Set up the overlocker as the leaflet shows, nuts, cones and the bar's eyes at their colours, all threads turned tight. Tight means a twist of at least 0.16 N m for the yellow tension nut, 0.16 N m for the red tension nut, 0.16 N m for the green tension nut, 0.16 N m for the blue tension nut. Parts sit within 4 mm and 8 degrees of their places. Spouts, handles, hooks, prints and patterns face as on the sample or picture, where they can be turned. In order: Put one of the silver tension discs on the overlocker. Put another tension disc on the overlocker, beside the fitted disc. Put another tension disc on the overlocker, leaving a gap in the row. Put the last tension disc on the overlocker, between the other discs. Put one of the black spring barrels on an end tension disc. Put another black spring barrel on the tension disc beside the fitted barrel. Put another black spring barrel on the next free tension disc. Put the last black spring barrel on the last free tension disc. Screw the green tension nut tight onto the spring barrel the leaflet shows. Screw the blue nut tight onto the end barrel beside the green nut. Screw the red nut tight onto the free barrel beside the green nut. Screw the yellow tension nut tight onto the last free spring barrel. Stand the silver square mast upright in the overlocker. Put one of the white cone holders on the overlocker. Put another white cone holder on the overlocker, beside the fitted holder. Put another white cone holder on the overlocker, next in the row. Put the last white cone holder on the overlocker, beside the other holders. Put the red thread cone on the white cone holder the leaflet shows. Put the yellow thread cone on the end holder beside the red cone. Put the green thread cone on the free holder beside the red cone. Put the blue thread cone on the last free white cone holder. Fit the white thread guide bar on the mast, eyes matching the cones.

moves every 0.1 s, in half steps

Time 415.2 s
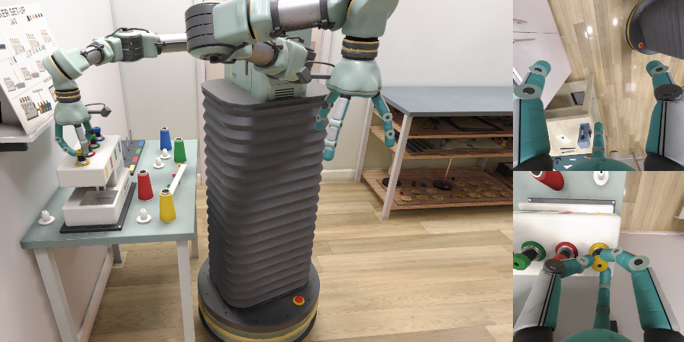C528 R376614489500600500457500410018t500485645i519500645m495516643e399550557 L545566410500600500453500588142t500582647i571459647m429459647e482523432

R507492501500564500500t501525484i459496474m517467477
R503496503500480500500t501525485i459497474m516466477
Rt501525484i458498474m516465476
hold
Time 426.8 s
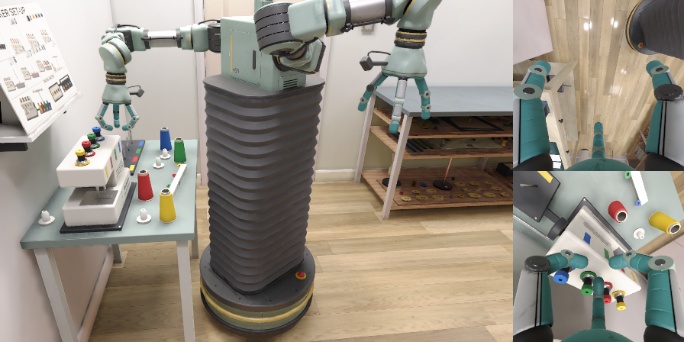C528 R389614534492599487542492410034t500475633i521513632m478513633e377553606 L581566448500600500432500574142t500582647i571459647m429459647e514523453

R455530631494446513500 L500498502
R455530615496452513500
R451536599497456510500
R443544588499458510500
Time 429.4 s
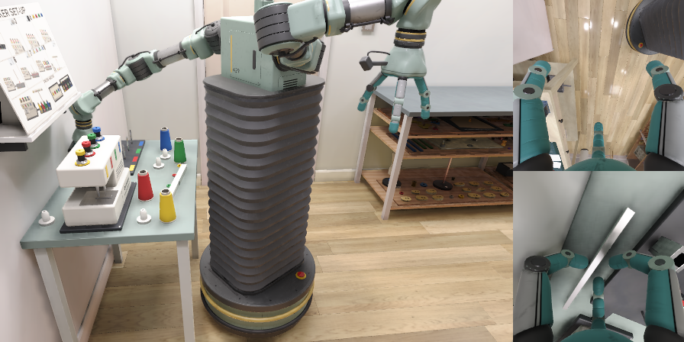C528 R332671587492600499599508512034t500475632i521513632m478513633e384583632 L580566448500600500432500574142t500582647i571459647m429459647e513523453

Rt500504500i496498500m504498500
R502502500t500503499i496497498m505497498
R502506498t500509496i488493493m513493492
R503510496t500515491i481489486m519489485
R504510497t500500502i501501502m499501502
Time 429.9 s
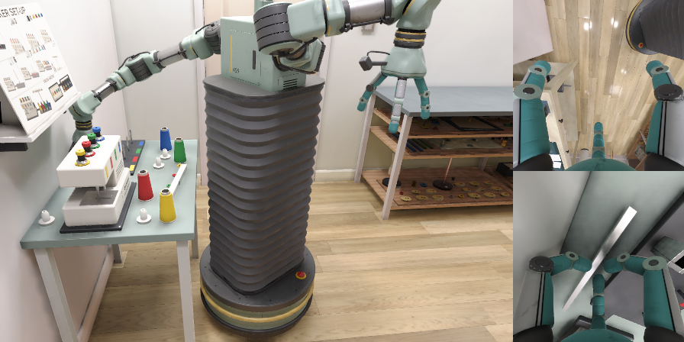C528 R332672587492600499599508512011t500484628i511506627m489506626e384584631 L580566448500600500432500574142t500582647i571459647m429459647e513523453

R502512498t500500501i500500502m500500502
R502512500t500492506i510506508m489506509
R502512500
R502512502
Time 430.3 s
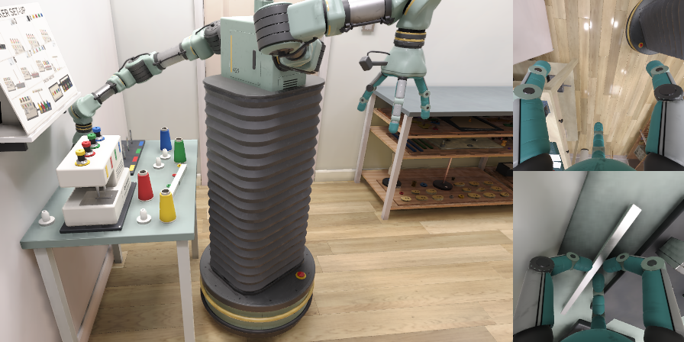C528 R331675586492600499599508512018t500481632i514508630m486508630e384585629 L580566448500600500432500574142t500582647i571459647m429459647e513523453

R502496502
Ri504502503m496503503
R502496502i505503503m496503503
Ri504502503m496503503
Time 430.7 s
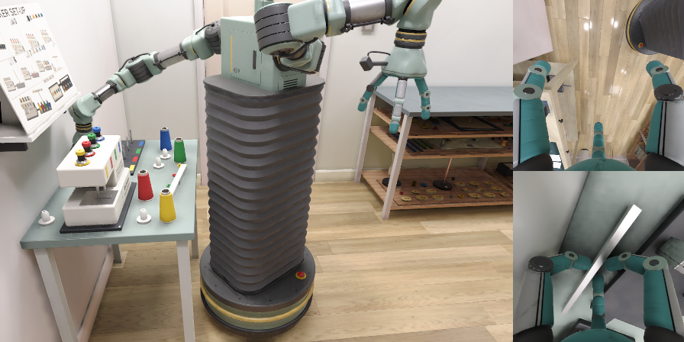C528 R331674586492600499599508512023t500480633i517510632m483509631e384585629 L580566448500600500432500574142t500582647i571459647m429459647e513523453

Ri502501501
Ri499500500
Rm496503503
Rt500501500i498499499m498502502
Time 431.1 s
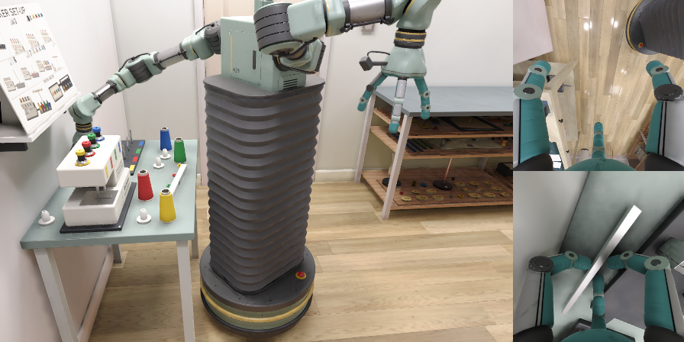C528 R331674586492600499599508512025t500480633i518511633m483510632e384585630 L580566448500600500432500574142t500582647i571459647m429459647e513523453

R502504502m499501502
R502506502502500502500m502499499
R502510502m502498499
R504512501
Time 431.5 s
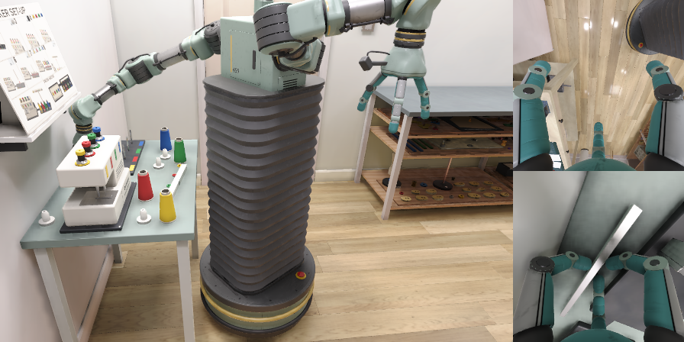C528 R332676586492600499599508513024t500480633i517510633m482511633e384586629 L580566448500600500432500574142t500582647i571459647m429459647e513523453

R502512502
R502510502
R502496502
hold
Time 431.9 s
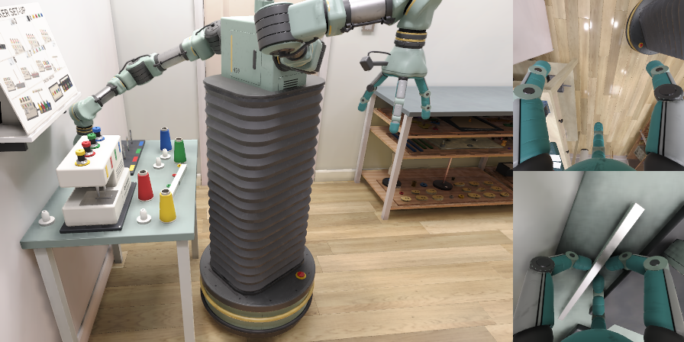C528 R332677586492600500599508512023t500480633i517510632m483509632e385587628 L581566448500600500432500574142t500582647i571459647m429459647e513523453

Ri500500501
hold
hold
hold
Rt500504500i496498500m503498500
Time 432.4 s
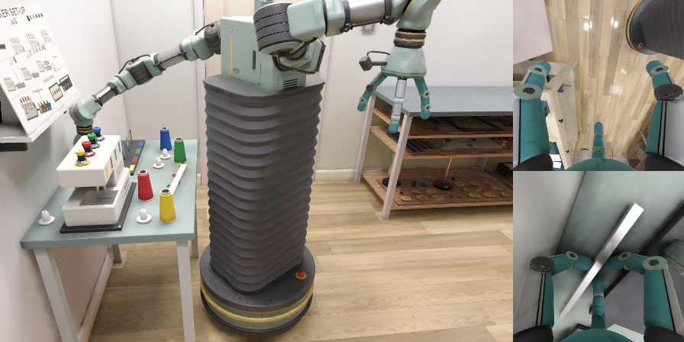C528 R332677586492600500599508513023t500481633i517510633m483510633e385586628 L580566448500600500432500574142t500582647i571459647m429459647e513523453

Rt500505500m504498500
Ri495497500m504498500
Rt500499500i495497500m505498500
R500498502m505497499
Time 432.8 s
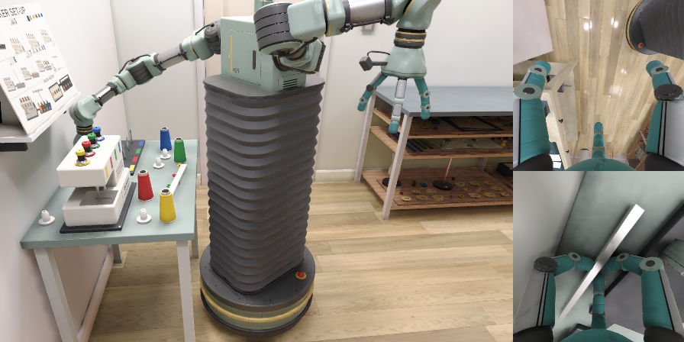C528 R332676587492600500599508513017t500483633i513509634m486509633e384586628 L580566448500600500432500574142t500582647i571459647m429459647e513523453

Ri495496499m505497499
R500500500i499499499m505497499
hold
R502500500m504497499
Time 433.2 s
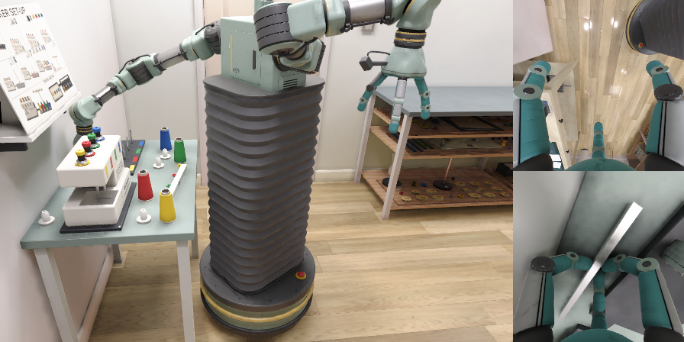C528 R332677586492600500599508512013t500481633i511507633m491507633e385586628 L580566448500600500432500574142t500582647i571459647m429459647e513523453

Rm504496500
Rm504496500
Rm504496500
Rt500505497i496497497m504496496
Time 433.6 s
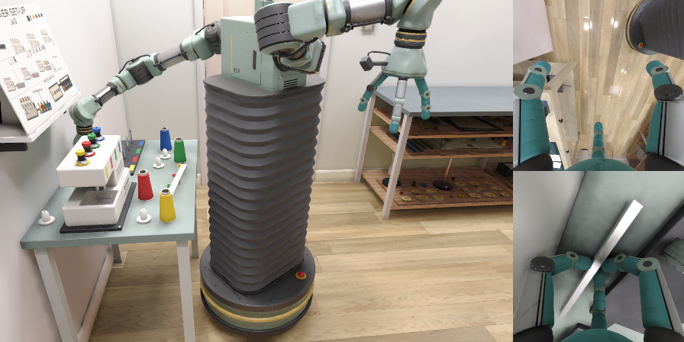C528 R332676586492600499599508512011t500481633i511507633m493506634e385586628 L581566448500600500432500574142t500582647i571459647m429459647e513523453

Rt500513492i486492489m513491487
Rt500519487i479487480m521486477
Rt500520485i479486478m522485474
Rt500520486i479486478m521484476
hold
Rm520484477
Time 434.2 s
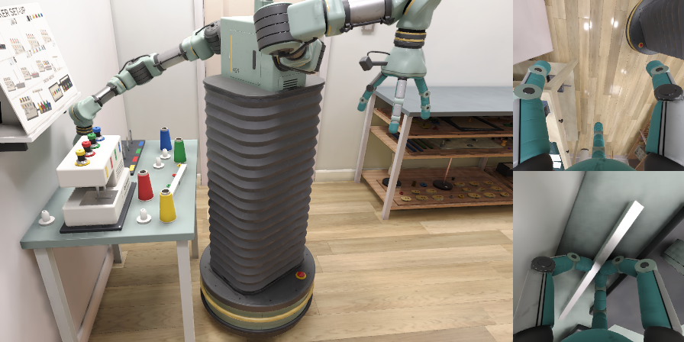C528 R332677586492600500599508513006t500483632i507506631m496506631e385586628 L580566448500600500432500574142t500582647i571459647m429459647e513523453

R502500502
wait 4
R502488502499496504500
R503476504499492510500
R504462503498484516500
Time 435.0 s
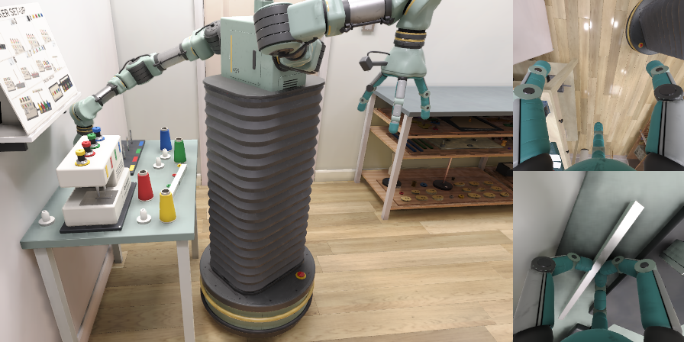C528 R332676587490599499598510514006t500483632i507506631m496506632e385586630 L580566448500600500432500574142t500582647i571459647m429459647e513523453

R507450505499478522500
R509440507500470532500
R514432512503462540500
R517426520507454550500t500520485m519483477
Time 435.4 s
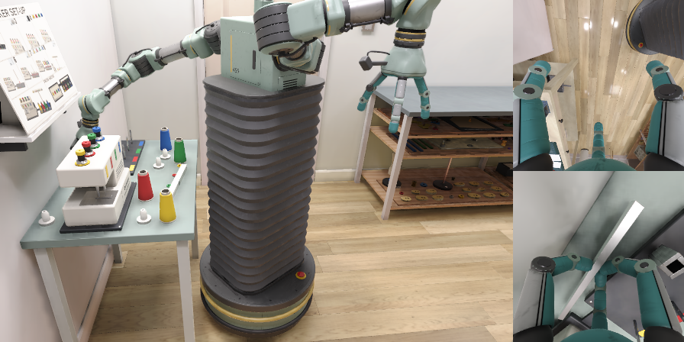C528 R332667588474597497592525529006t500483632i507506631m496506632e385580641 L580566448500600500432500574142t500582647i571459647m429459647e513523453

R522422525511446555500
R522422529518444560500
R524422531522444562500
R522422531529446563500
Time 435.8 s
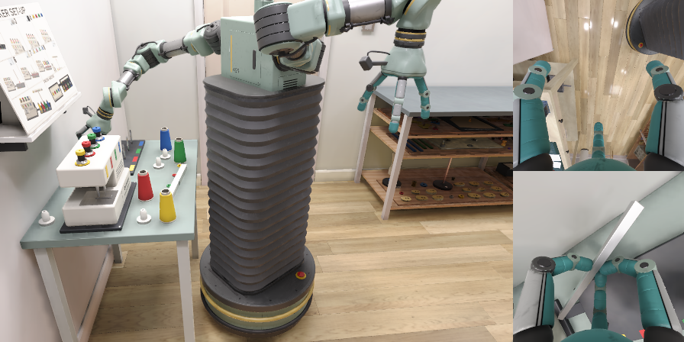C528 R334655592446584493567547557006t500483632i507506631m496506632e388574655 L580566448500600500432500574142t500582647i571459647m429459647e513523453

R522422531531450565500
R522422531535454566500
R522424531537458566500
R522422531541462567500
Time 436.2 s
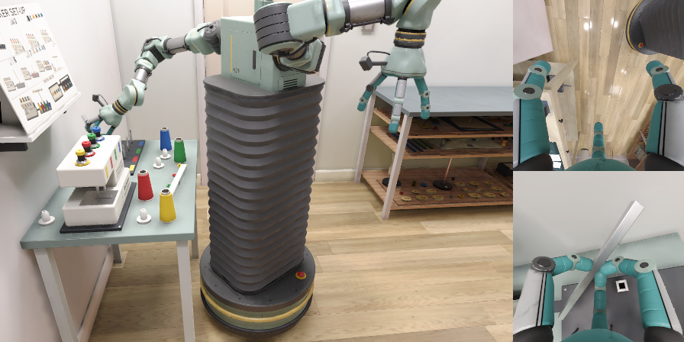C528 R337642597422561489529552580006t500483632i507506631m496506632e392571664 L580566448500600500432500574142t500582647i571459647m429459647e513523453

R522422531545466567500
R523424533549470568500
R523426533549474568500
R520434530547480562500t500521484m519482477
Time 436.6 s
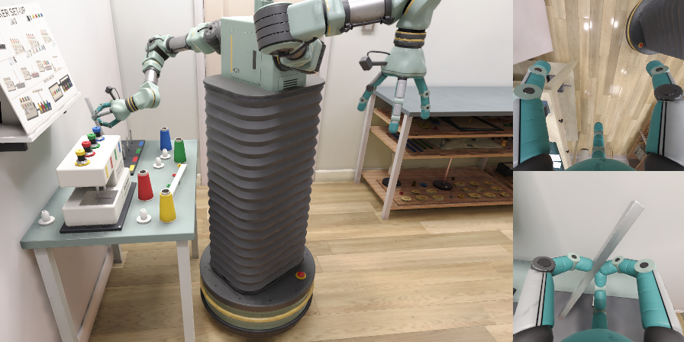C528 R340629602406532485496533594006t500483632i507506631m496506632e395570669 L580566448500600500432500574142t500582647i571459647m429459647e513523453

R518446526542486557500
R513460520537492548500
R508472517532496540500
R506488511522498527500
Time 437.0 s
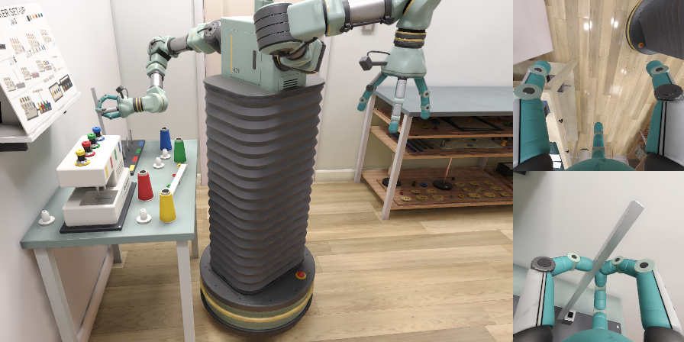C528 R342621606402507483484508598006t500483632i507506631m496506632e397572670 L580566448500600500432500574142t500582647i571459647m429459647e513523453

R505500507515498518500
R503506506
Rm518481478
hold
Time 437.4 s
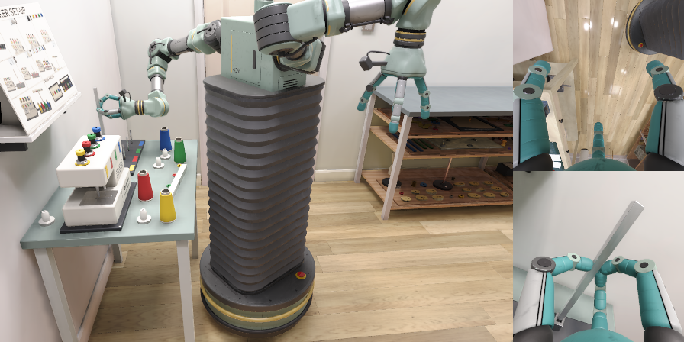C528 R342621607402500483483500598006t500483632i507506631m496506632e397574669 L580566448500600500432500574142t500582647i571459647m429459647e513523453

hold
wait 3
R502498498
hold
hold
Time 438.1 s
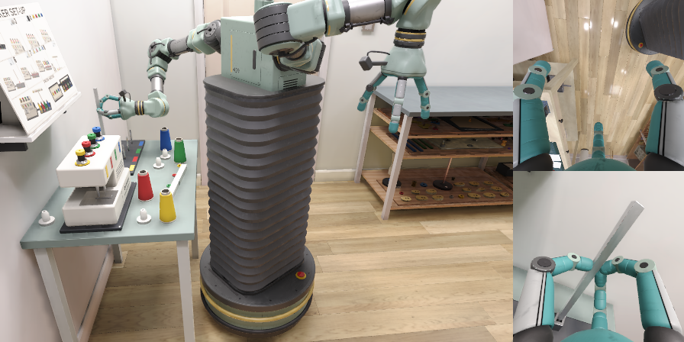C528 R342622607402501483483500598006t500483632i507506631m496506632e397574669 L580566448500600500432500574142t500582647i571459647m429459647e513523453

hold
hold
R504500499500502502500
R504504501500506502500
R504510501500508502500
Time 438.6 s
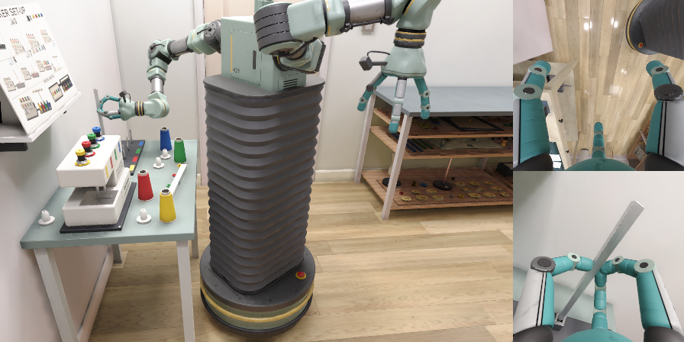C528 R343622607401500484484500599006t500483632i507506631m496506632e397575668 L580566448500600500432500574142t500582647i571459647m429459647e513523453

R502512502501508504500
R502512502501508504500
R502512502
R502512502t500521483m517480479
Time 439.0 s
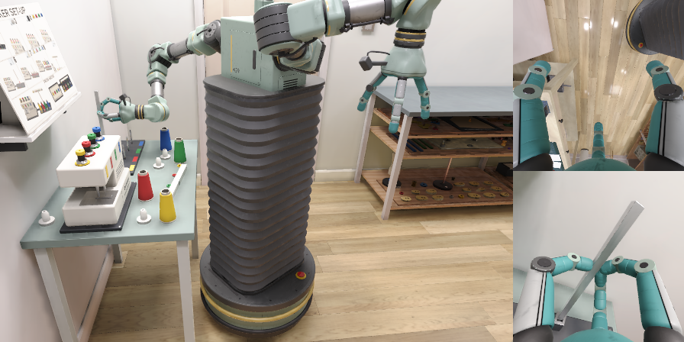C528 R343625607401498488488499599006t500483632i507506631m496506632e397579666 L580566448500600500432500574142t500582647i571459647m429459647e513523453

R502512502
R502512500e494506489
R502514502t500520485m521484475
R502496502
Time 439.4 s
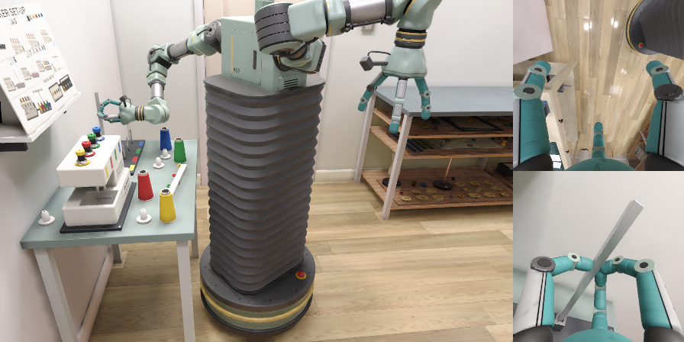C528 R343626607401497488488500599006t500483632i507506632m496506632e396580665 L581566448500600500432500574142t500582647i571459647m429459647e513523453

R502496502
hold
hold
hold
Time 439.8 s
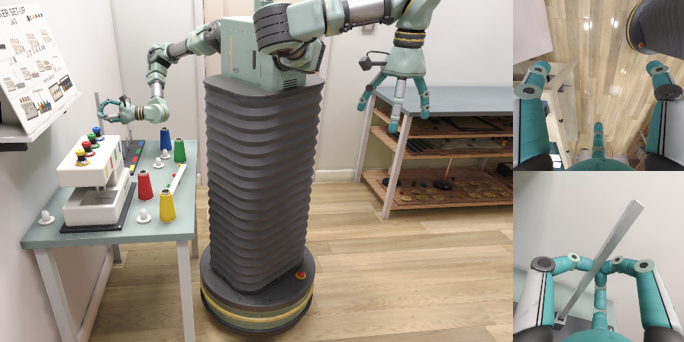C528 R343625607401498488488499599006t500483632i507506632m496506632e396579665 L580566448500600500432500574142t500582647i571459647m429459647e513523453

hold
R502494502498500498500
R501492504497500496500
R499494506
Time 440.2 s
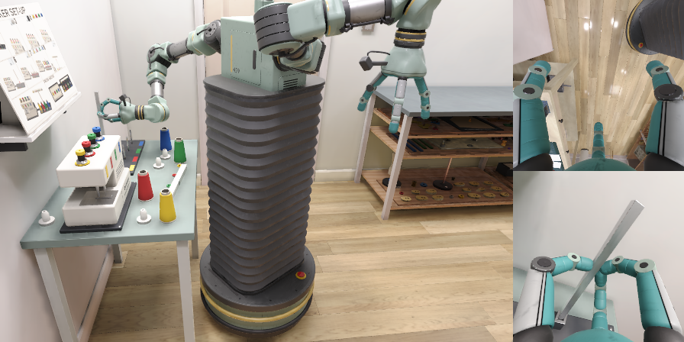C528 R343625607401499488488500599006t500483632i507506632m496506632e396579666 L580566448500600500432500574142t500582647i571459647m429459647e513523453

R499500504
R500508502
R502512502
R502512502
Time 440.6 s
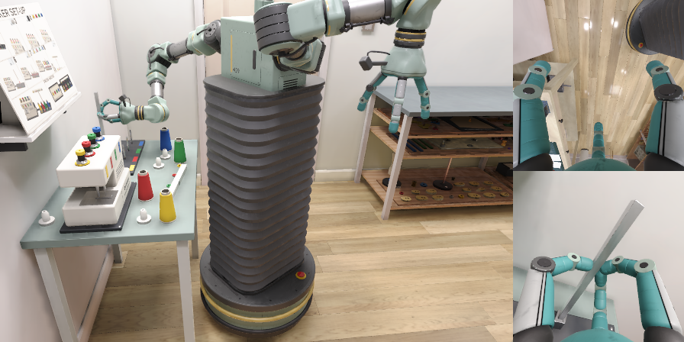C528 R342626607401500488488501599006t500483632i507506632m496506632e396579666 L580566448500600500432500574142t500582647i571459647m429459647e513523453

R502514502
R502496502
hold
hold
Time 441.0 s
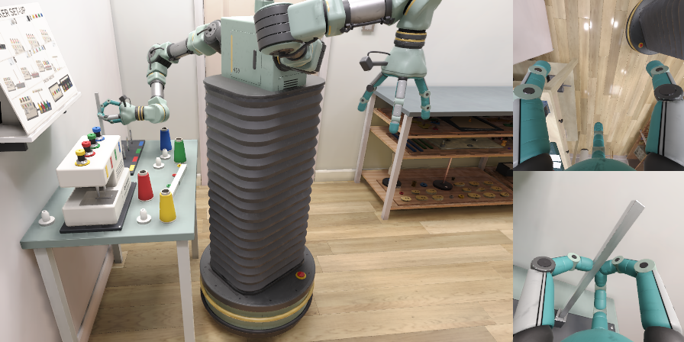C528 R343627607401500488488501599006t500483632i507506632m496506632e396579666 L580566448500600500432500574142t500582647i571459647m429459647e513523453

hold
hold
hold
hold
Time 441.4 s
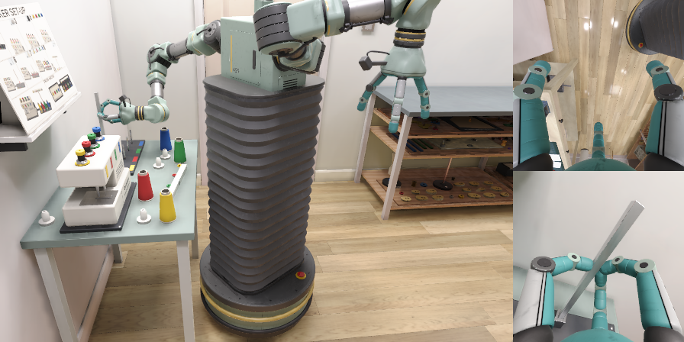C528 R342626608401500488488501599006t500483632i507506632m496506632e396579666 L580566448500600500432500574142t500582647i571459647m429459647e513523453

R502498500
R502500500
R502504500
R502506500
R502508500
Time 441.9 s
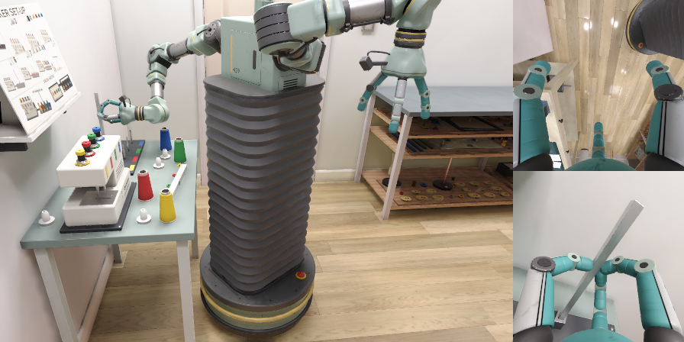C528 R342626607401499488488501599006t500483632i507506632m496506632e396579666 L580566448500600500432500574142t500582647i571459647m429459647e513523453

R502510500
hold
R502510502
hold
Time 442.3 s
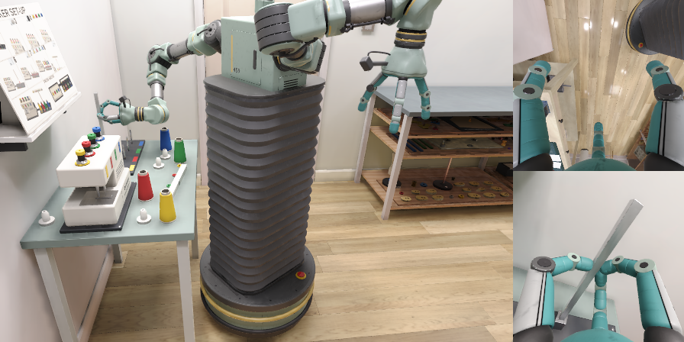C528 R342627607401499488488501599006t500483632i507506632m497506632e396580665 L580566448500600500432500574142t500582647i571459647m429459647e513523453

hold
R503510504
R503514504
R503518504
R503520504
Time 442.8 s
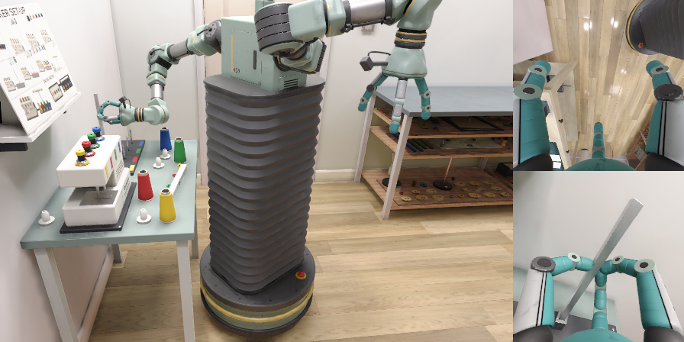C528 R342627607401499488488501599006t500483632i507506632m497506632e396580665 L581566448500600500432500574142t500582647i571459647m429459647e513523453

R504524503
R504526503500500498500
R504528503
R503528506
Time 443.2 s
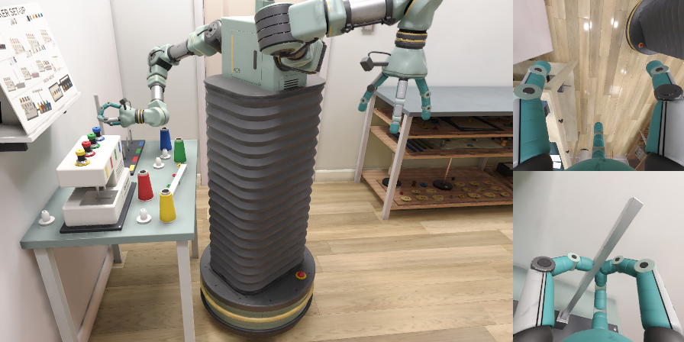C528 R342629607401498488488501599006t500483632i507506632m497506632e396582664 L581566448500600500432500574142t500582647i571459647m429459647e513523453

R503530506
R505530505
R504530503
R504528503
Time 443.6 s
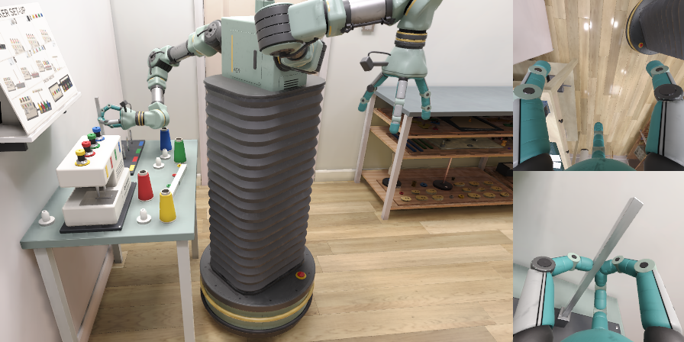C528 R342631607401498488488501599006t500483632i507506632m497506632e396583664 L581566448500600500432500574142t500582647i571459647m429459647e513523453

R504528503
R505528505
R505528505500500498500
R505528505
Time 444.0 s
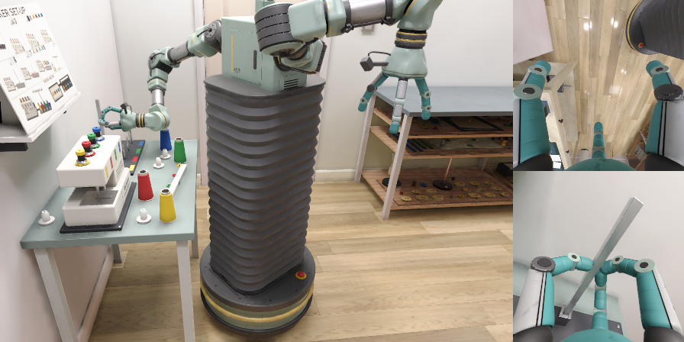C528 R342634607401498488488502599006t500483632i507506632m497506632e397585663 L581566448500600500432500574142t500582647i571459647m429459647e513523453

R504528503
R505528505502502498500
R503526506
hold
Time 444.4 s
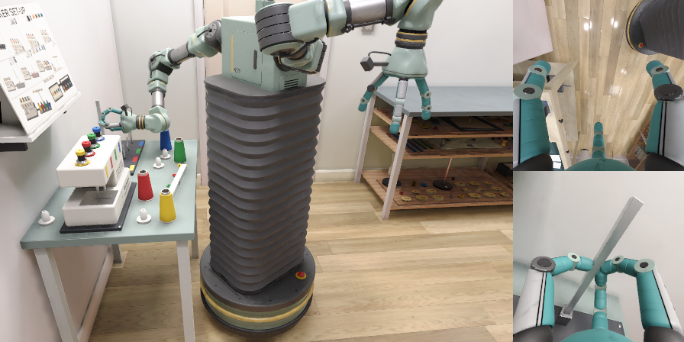C528 R342635607401496489489501599006t500483632i507506632m497506632e397586662 L581566448500600500432500574142t500582647i571459647m429459647e513523453

hold
R505524505501500496500
hold
hold
hold
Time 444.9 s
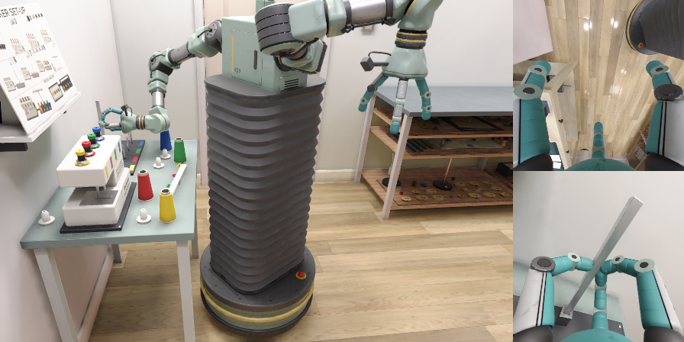C528 R342635607401496489489502599006t500483632i508506632m497506632e397586662 L581566448500600500432500574142t500582647i571459647m429459647e513523453

R505526505
R505528505
R505530505
R505532505
R503534506
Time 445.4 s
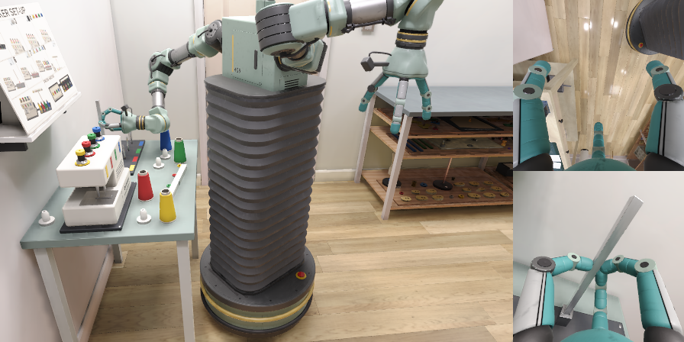C528 R342635607401496489489502599006t500483632i508506632m498506632e397587662 L581567448500600500432499574142t500582647i571459647m429459647e513523453

hold
R503528504
hold
hold
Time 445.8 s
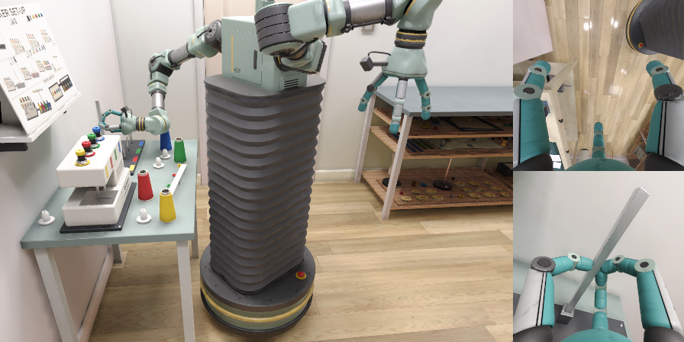C528 R342637607401496489489501599006t500483633i508506632m498506632e397587661 L581566448500600500432500574142t500582647i571459647m429459647e513523453

hold
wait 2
R505516505t500511493i487492489m511491488
R505512505t500500501i499500500m501500500
Rt500498500i501501500m499501500
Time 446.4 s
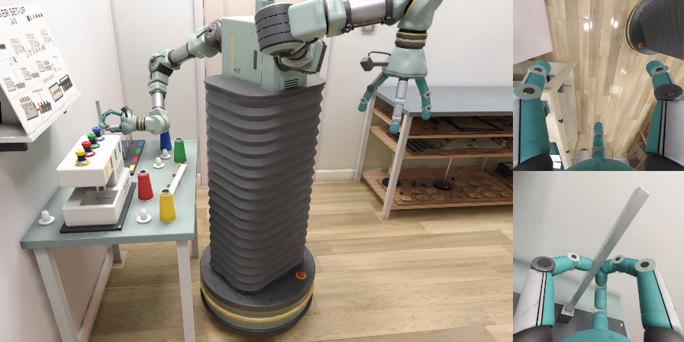C528 R343637607401497489489501599008t500482633i509506632m497506633e397587661 L581566448500600500432500574142t500582647i571459647m429459647e513523453

Rt500497500i502501500m497501500
R503504504t500496499i502502500m497502499
Rt500493499i507504500m490505499
Rt500490500i511506500m484507500
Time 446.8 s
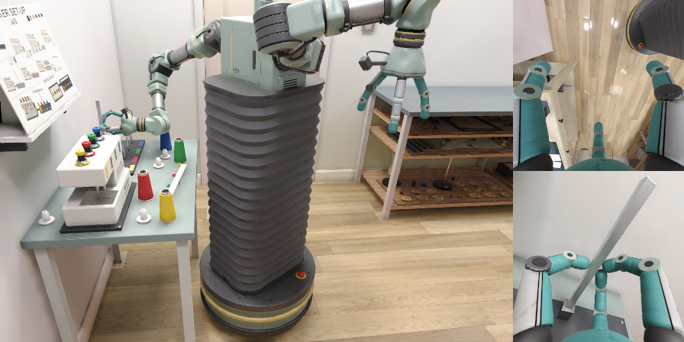C528 R343638607401498489489501599019t500476633i513509632m492509632e397588661 L580566448500600500432500574142t500582647i571459647m429459647e513523453

Rt500495500m485505500
Rt500501500
Rt500503500
Rt500500502i503501503m496501503
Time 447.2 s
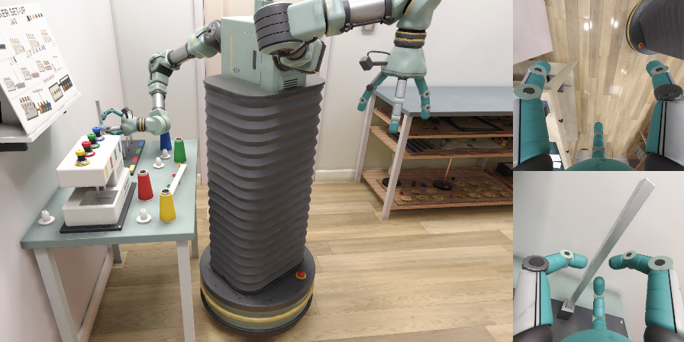C528 R343638607401498489489501599034t500474633i521513632m479513632e397588662 L580566448500600500432500574142t500582647i571459647m429459647e513523453

Rt500487510i513507511m487507511
Rt500469515i531517516m469517516
Rt500457513i541523513m459523513
Rt500460505i537521504m462521504
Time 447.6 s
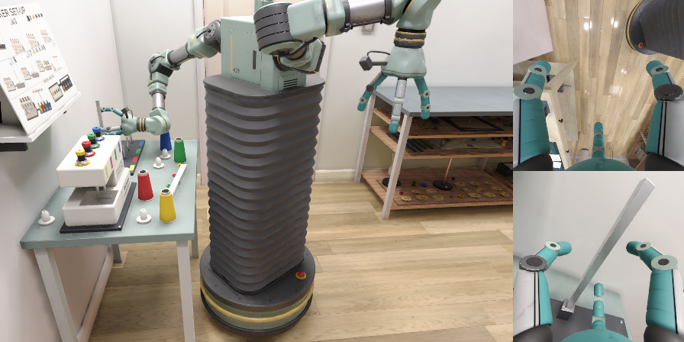C528 R343638607401498489489501599108t500439649i554531649m446531649e397588662 L580566448500600500432500574142t500582647i571459647m429459647e513523453

Rt500472499i524514498m476514498
Rt500485497
hold
Rt500497499
